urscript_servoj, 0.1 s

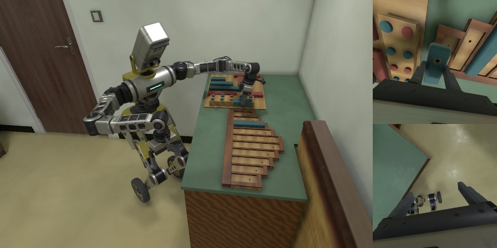R joints 101 42 -91 85 -82 97 -137, 502 -229 898, 0 0 -100, 0 -100 0, 110. L joints 74 71 -58 91 -85 111 62, 401 408 875, -14 -12 -98, 65 -76 0, 43. Torso joints 268. Base. Camera 1179 -609 1652, -64 48 -60, 64 77 -7
servoj([1.7677, 0.7390, -1.5863, 1.4778, -1.4371, 1.7008, -2.3949]) # right
rq_move(0) # right
servoj([1.2880, 1.2473, -1.0199, 1.5968, -1.4901, 1.9430, 1.0776]) # left
rq_move(156) # left
set_torso([0.268])
set_base([0.000, 0.000, 0.0000])

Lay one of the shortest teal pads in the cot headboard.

servoj([1.7678, 0.7395, -1.5859, 1.4787, -1.4364, 1.7011, -2.3943]) # right
servoj([1.2740, 1.1672, -1.0370, 1.5384, -1.5388, 1.9080, 1.0743]) # left
rq_move(179) # left
set_base([0.000, 0.000, -0.0002])
